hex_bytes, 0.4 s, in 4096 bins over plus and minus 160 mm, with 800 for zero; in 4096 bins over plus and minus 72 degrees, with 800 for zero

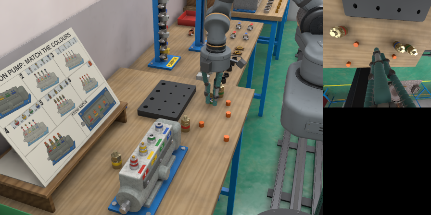R 161 687 1064, -1 100 0, -40 0 91, 16. Base. Camera 1512, -2 56 83, 100 3 0

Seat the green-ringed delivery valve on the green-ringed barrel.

B6E5E658B800800800E8B800800800
